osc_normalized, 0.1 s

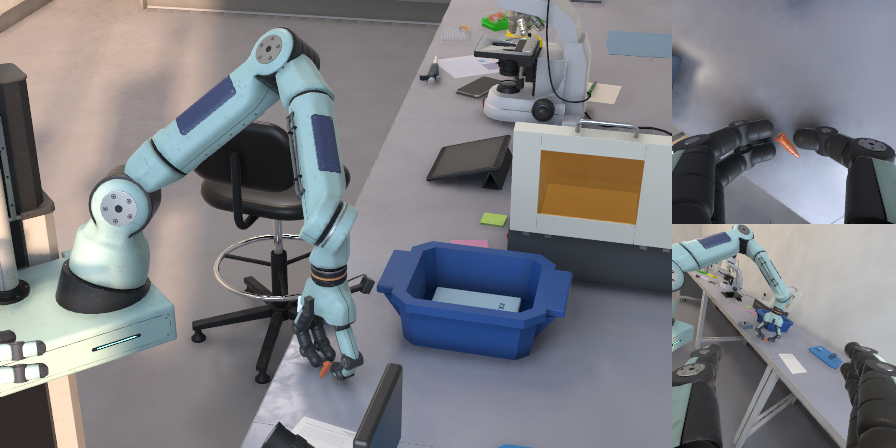R 523 -126 1139, 7 99 -12, 94 -2 34, 152, tips 0 -92 177, 15 90 178, -15 90 178. L 508 394 904, -1 0 -100, 100 4 -1, 20, tips 0 22 159, 15 -21 160, -15 -21 160. Camera 1847 -428 1998, -75 47 -46, 53 85 -1

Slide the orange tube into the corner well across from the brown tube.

[0.000, 0.000, 0.000, 0.000, 0.000, 0.000, -1.00, 0.000, 0.000, 0.000, 0.000, 0.000, 0.000, 0.000, 0.000, 0.000, 0.002, -0.001, -0.006, 0.000, 0.000, 0.000, 0.74, 0.000, -0.008, 0.002, 0.000, 0.000, 0.000, 0.000, 0.000, 0.000]
